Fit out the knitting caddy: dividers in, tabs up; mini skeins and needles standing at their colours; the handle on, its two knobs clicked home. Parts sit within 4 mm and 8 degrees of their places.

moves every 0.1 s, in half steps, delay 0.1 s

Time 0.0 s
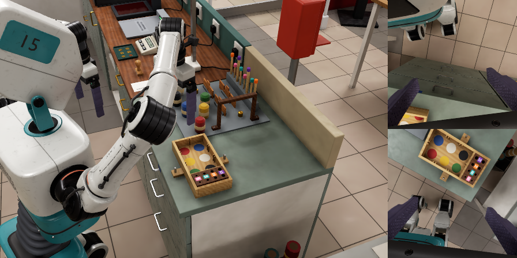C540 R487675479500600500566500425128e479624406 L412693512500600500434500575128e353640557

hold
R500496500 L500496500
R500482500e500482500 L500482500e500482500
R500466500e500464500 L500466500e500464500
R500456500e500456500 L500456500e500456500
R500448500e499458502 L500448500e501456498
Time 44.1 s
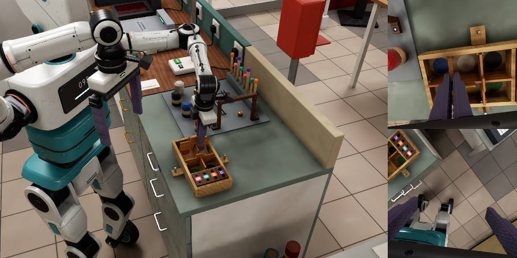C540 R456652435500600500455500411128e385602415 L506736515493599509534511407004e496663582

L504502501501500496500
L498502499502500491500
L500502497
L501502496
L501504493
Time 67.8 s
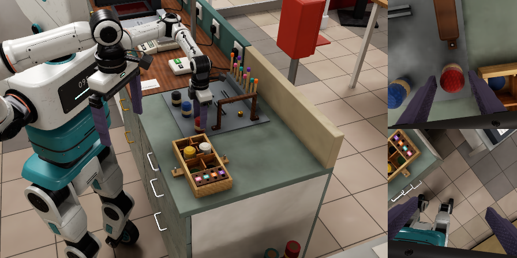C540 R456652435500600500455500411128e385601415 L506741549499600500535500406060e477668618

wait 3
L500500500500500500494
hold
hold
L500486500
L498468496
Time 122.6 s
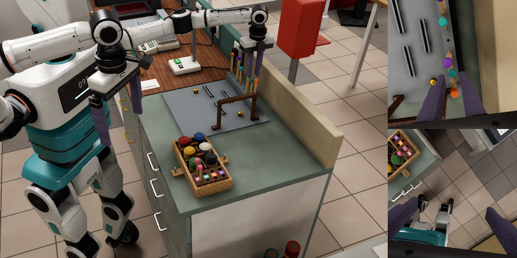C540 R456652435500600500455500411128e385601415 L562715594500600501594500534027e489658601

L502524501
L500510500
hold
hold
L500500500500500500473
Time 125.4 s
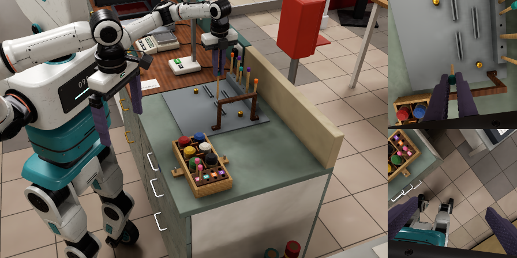C540 R456652435500600500455500411128e385601415 L523700572501600501594499534014e472658622

L457498400e530484468
L464498398e538478456
L472496394
L475496394
L480496394
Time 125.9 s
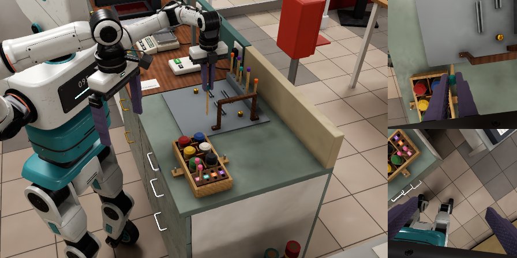C540 R456652435500600500455500411128e385601415 L513699544500600501594500534014e482653611

L486496393
L489498393e535480419
L490500394e529476414
L496500394
L499500394
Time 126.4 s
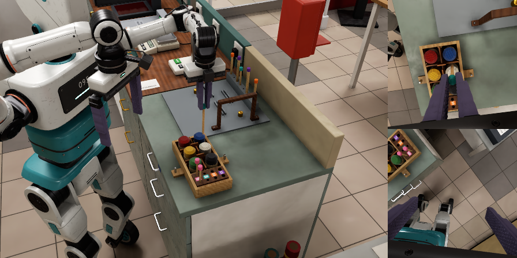C540 R456652435500600500455500411128e385602415 L509698515499600501594500534014e493648588

L501502393
L506502395
L509508397
L512518400
L513528414e490504416
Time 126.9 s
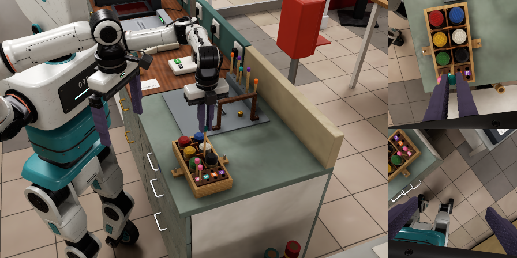C540 R456652435500600500455500411128e385601415 L510700485499600501594501534014e496647559

L512532431
L511528457
L507524480
L504514493
L501506498
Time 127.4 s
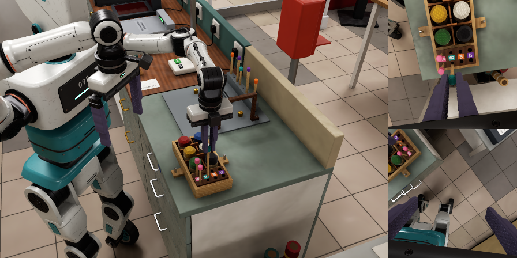C540 R456652435500600500455500411128e385601415 L512707472499600501594500534014e493649543

hold
hold
L502500501503500500500
L500500500506500500500
L500508500
L500516500
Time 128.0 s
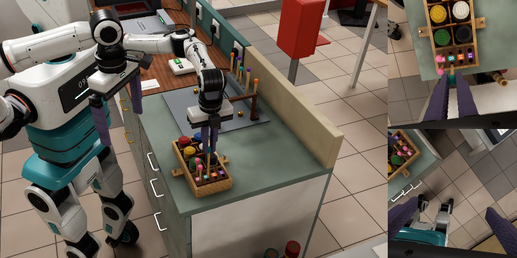C540 R456652435500600500455500411128e385601415 L512708472500600503594500534014e493649542

L500522500
L500526500
L500536500
L500544500
L500538500
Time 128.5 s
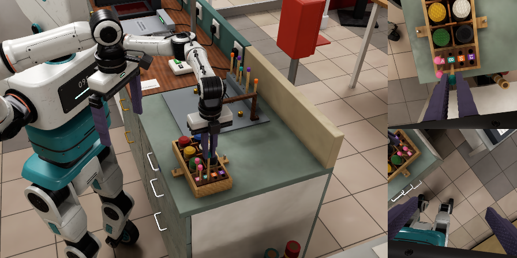C540 R456652435500600500455500411128e385601415 L512714472500600503594499534014e494653542

L500526500
L500512500
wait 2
L500500500500500500510
L500500500500500500508
hold
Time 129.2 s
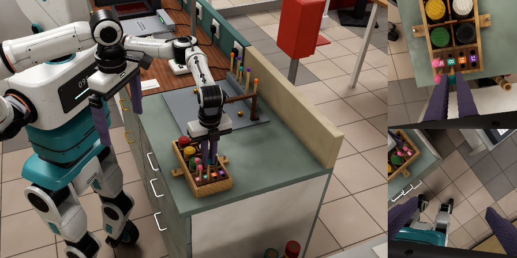C540 R456652435500600500455500411128e385601415 L512721472500600503594499534014e494656542

hold
hold
hold
L500498500
L500488500
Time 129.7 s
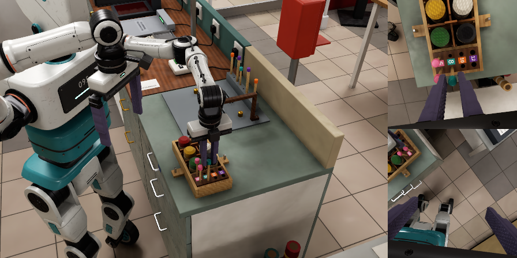C540 R456652435500600500455500411128e385601415 L512721472500600503594499534022e494656542

L502474501
L503458508e498474509
L504448520500500500505e500468518
L511460546e506476545
L517478570
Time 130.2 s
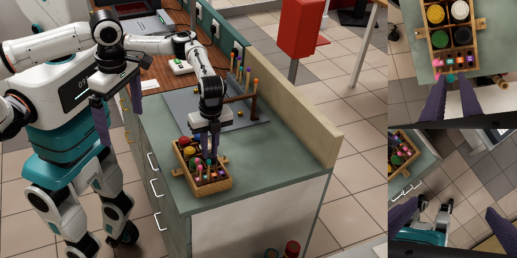C540 R456652435500600500455500411128e385601415 L513712474500600503594499534022e494651544

L521492589
L522498600
L520502606
L518502608500500500500
L518502608e488502597
